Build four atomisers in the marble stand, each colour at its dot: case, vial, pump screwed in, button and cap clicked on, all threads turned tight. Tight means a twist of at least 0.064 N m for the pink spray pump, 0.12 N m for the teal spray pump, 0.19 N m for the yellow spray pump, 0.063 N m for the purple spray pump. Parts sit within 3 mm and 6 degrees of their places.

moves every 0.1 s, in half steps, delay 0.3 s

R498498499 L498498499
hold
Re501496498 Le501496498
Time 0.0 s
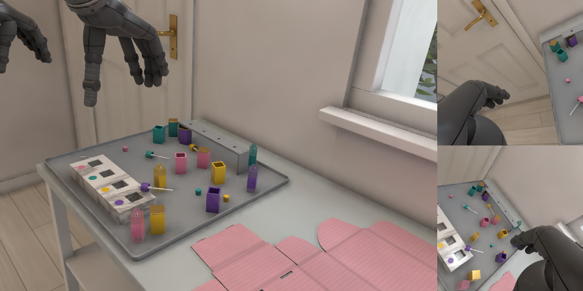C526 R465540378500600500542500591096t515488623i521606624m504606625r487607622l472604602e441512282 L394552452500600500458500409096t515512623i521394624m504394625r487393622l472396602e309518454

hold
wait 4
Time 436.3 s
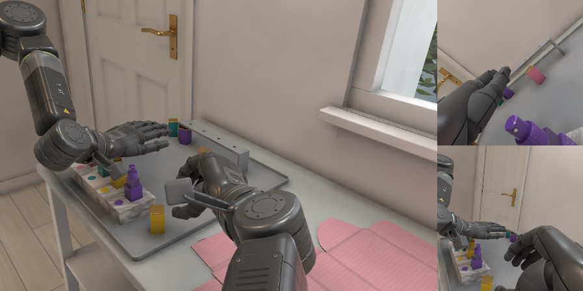C526 R490577364446570547510450586036t515521624i521572625m504572625r488573622l472575609e494555248 L461602428514587547447547429030t555396574i527357597m505346602r483356597l460377585e399534443

L498524501e509512494
L498522499
L498522501
L496528501
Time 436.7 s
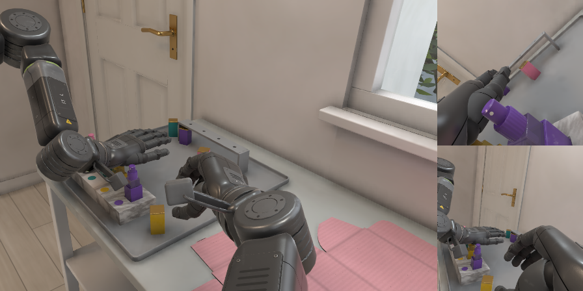C526 R490577364446570547510450586036t515521624i521572625m504572625r488573622l472575609e494555248 L461607428514587547447547429030t555396574i527357597m505346602r483356597l460377585e400538443

L495532503
L497534503499500498500
L501530502498500492500
L502528499496500486500
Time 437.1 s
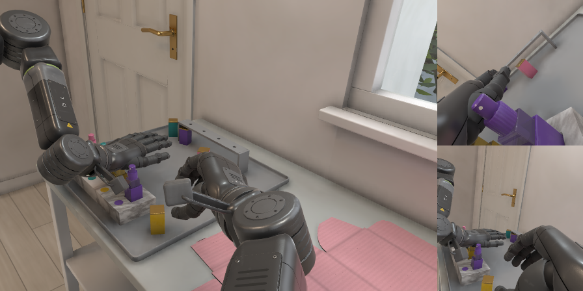C526 R490577364446570547510450586036t515521624i521572625m504572625r488573622l472575609e494555248 L461609427513588546446546429030t555396574i527357597m505346602r483356597l460377585e401539442

L502528499495498483500
L502528501498498484500
L501528502
L499528502504500493500
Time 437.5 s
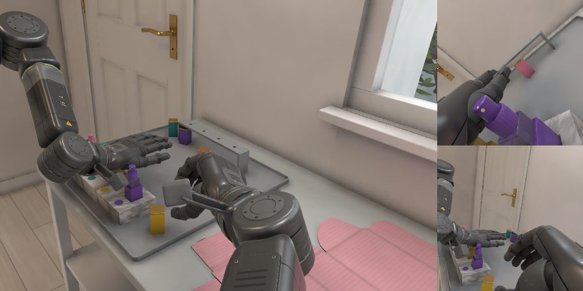C526 R490577364446570547510450586036t515521624i521572625m504572625r488573622l472575609e495555248 L462609426517589542448544427030t555396574i527357597m505346602r483356597l460377585e399539443

hold
hold
L497506505e511502493
L496482507e503486497
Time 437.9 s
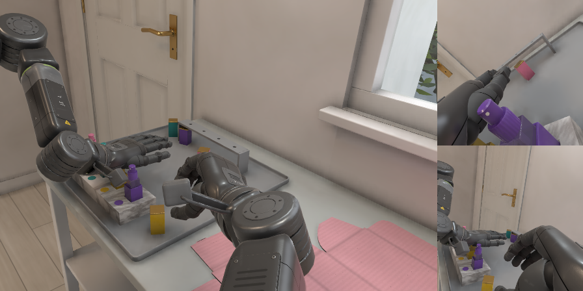C526 R490577364446570547510450586036t515521624i521572625m504572625r488573622l472575609e494555248 L462609426520590539450544425030t555396574i527357597m505346602r483356597l460377585e398540444

L485456521510498497500e489466505
L469434533511498501500e467450515
L448444547510500508500e446452524
L440468553509500510500e441464526
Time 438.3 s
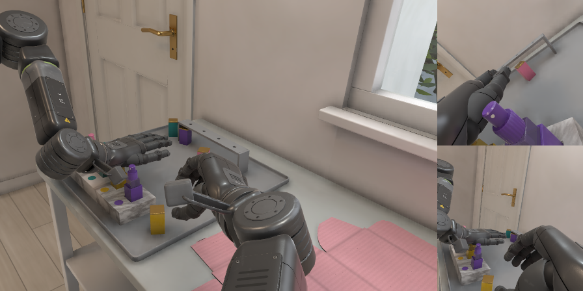C526 R490578364446570546510450586036t515521624i521572625m504572625r488573622l472575609e495555248 L462607427520590540450544426030t555396574i527357597m505346602r483356597l460377585e398539444

L448502547509500510500
L469516531506500507500
L485518514
L493508506501500502500
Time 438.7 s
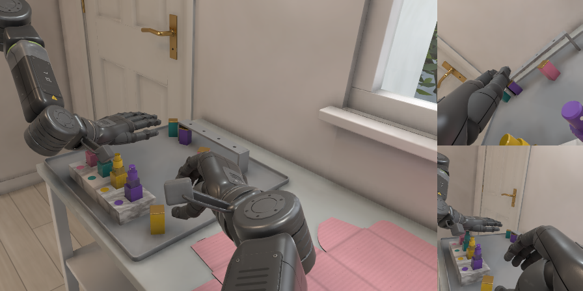C526 R490577364446570547510450586036t515521624i521572625m504572625r488573622l472575609e494555248 L454599434516588545448546428030t555396574i527357597m505346602r483356597l460377585e389530448

hold
hold
hold
L498510501
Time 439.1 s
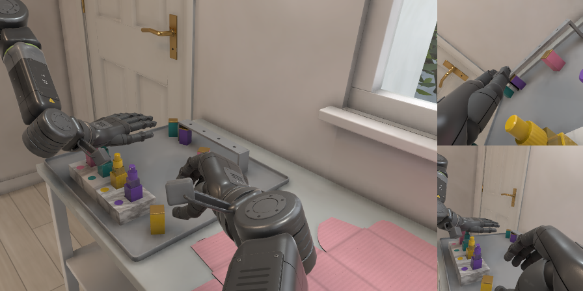C526 R490577364446570547510450586036t515521624i521572625m504572625r488573622l472575609e494555248 L450601439513587547447546429030t555396574i527357597m505346602r483356597l460377585e386531450

L498520499
L498528499
L498526501
L498526501
L496524501e510512497
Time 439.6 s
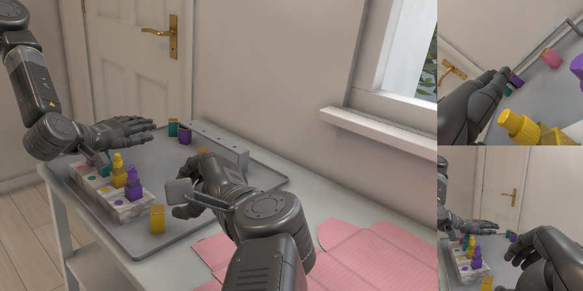C526 R490577364446570547510450586036t515521624i521572625m504572625r488573622l472575609e494555248 L450604438513587547446546429030t555396574i527357597m505346602r483356597l460377585e386532450

L496522501
L496524501
L496530501
L497532503
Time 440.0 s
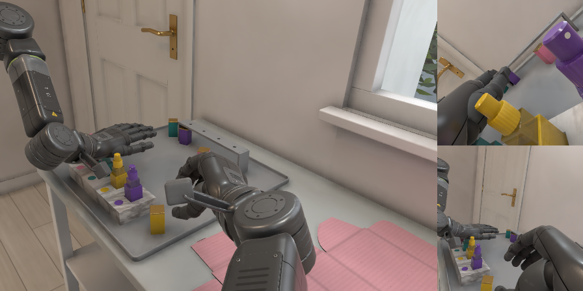C526 R490577364446570547510450586036t515521624i521572625m504572625r488573622l472575609e494555248 L450608439513587547447546429030t555396574i527357597m505346602r483356597l460377585e388536450

L498530501498500494500
L500528500496500486500
L502528499495500483500
L502526501495498483500
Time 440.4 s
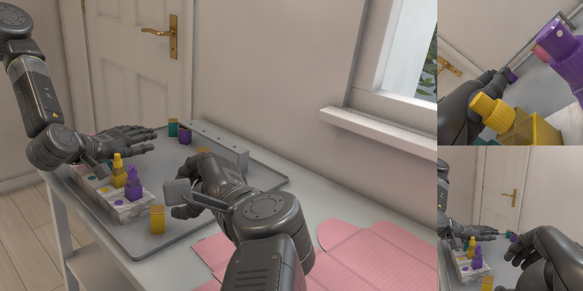C526 R490577364446570547510450586036t515521624i521572625m504572625r488573622l472575609e495555248 L451609438513588546446545429030t555396574i527357597m505346602r483356597l460377585e388536449

L501528502498498486500
L499528502
hold
hold
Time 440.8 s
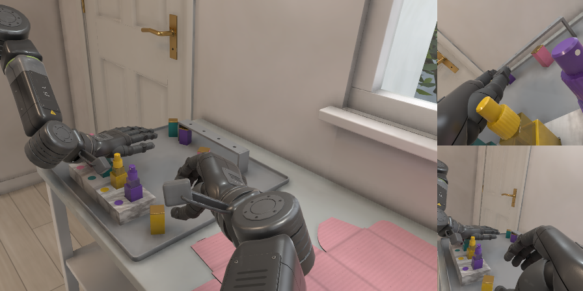C526 R490577364446570547510450586036t515521624i521572625m504572625r488573622l472575609e495555248 L452609437519590540450544426030t555396574i527357597m505346602r483356597l460377585e386537451

hold
L497506505e509502496
L494482508e499486498
L485456521510500497500e481464505
L469436533511500503500
L452442546510500508500
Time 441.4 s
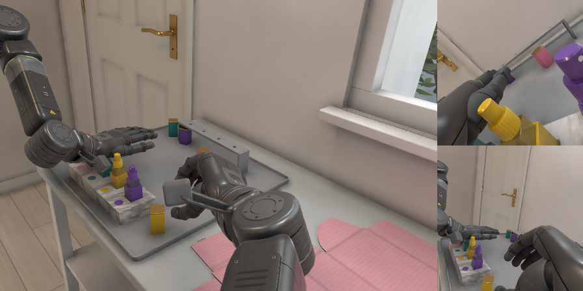C526 R490577364446570547510450586036t515521624i521572625m504572625r488573622l472575609e495555248 L452609437520590539450543425030t555396574i527357597m505346602r483356597l460377585e385537451

L443468552509500510500
L450500546508500508500e439512518
L467516531506500507500e462528512
L483520515e485522506
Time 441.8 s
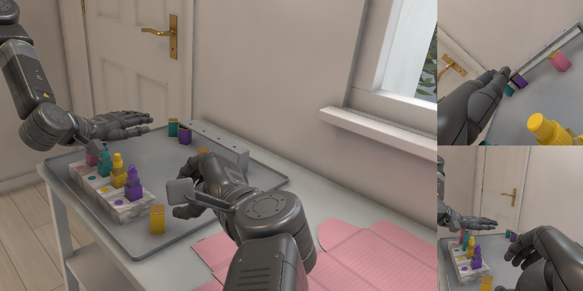C526 R490577364446570547510450586036t515521624i521572625m504572625r488573622l472575609e494555248 L447600443518588544449546428030t555396574i527357597m505346602r483356597l460377585e378530453

Le498506501
hold
hold
hold
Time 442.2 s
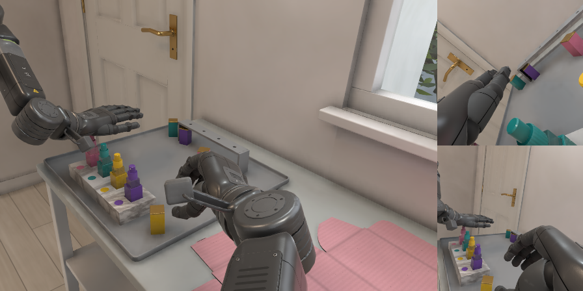C526 R490577365446570547510450586036t515521624i521572625m504572625r488573622l472575609e494555248 L440601450513587547446546429030t555396574i527357597m505346602r483356597l460377585e369532455

L498508501
L498520501
L498528499
L498528499e503528503
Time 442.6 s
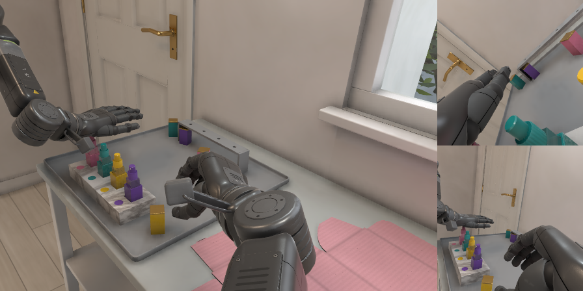C526 R490577364446570547510450586036t515521624i521572625m504572625r488573622l472575609e494555248 L440601450513587547447546429030t555396574i527357597m505346602r483356597l460377585e369532455

L498526501e501534502
L498524501e497536503
L498522501
L496524501
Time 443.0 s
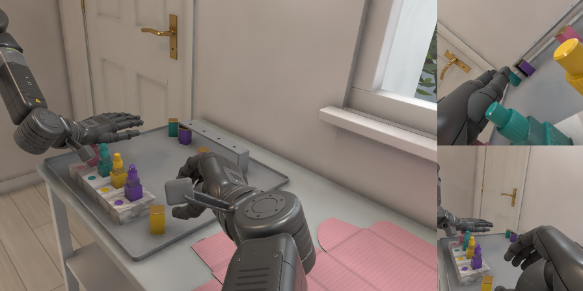C526 R490577364446570547510450586036t515521624i521572625m504572625r488573622l472575609e494555248 L440606449514587547446546429030t555396574i527357597m505346602r483356597l460377585e370535456

L496530501
L497532503
L498530501498500494500
L500528500495500489500
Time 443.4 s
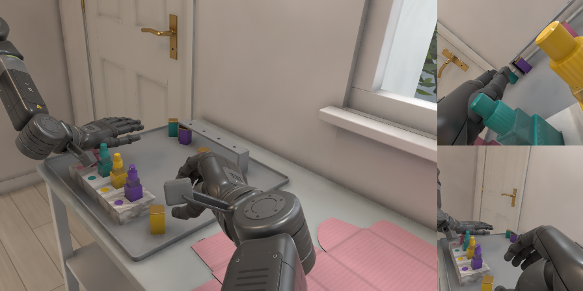C526 R490577364446570547510450586036t515521624i521572625m504572625r488573622l472575609e494555248 L441609449513587547446546429030t555396574i527357597m505346602r483356597l460377585e370540456

L502528499493498483500
L504526501495498483500
L502526501498498486500
L499528502
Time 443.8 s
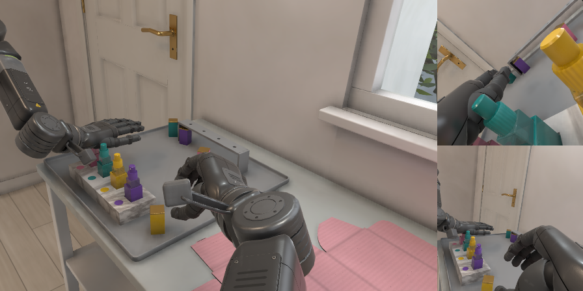C526 R490577364446570547510450586036t515521624i521572625m504572625r488573622l472575609e494555248 L441609448516589543447544427030t555396574i527357597m505346602r483356597l460377585e368541456

hold
hold
L497504505e508500498
L497478503505502495500e494482502
L499458502503512495500
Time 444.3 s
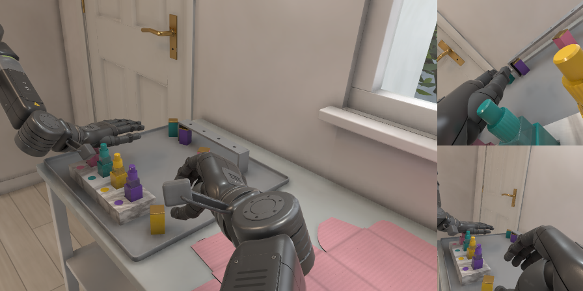C526 R490577364446570547510450586036t515521624i521572625m504572625r488573622l472575609e495555248 L442609448521589540450544425030t555396574i527357597m505346602r483356597l460377585e366542457

L495444497501526498500
L491444490498536499500e418474503
L488452487496540501500e405486502
L491460488494540502500
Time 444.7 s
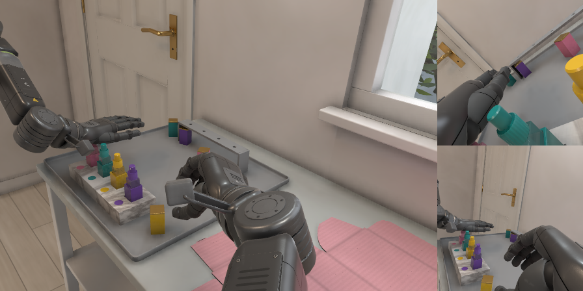C526 R490578365446570546510450586036t515521624i521572625m504572625r488573622l472575609e494555248 L442606448522589539448545427030t555396574i527357597m505346602r483356597l460377585e365539457

L493462487493542504500
L494462485493542504500
L492464486493542504500
L492466486495540505500e434496486
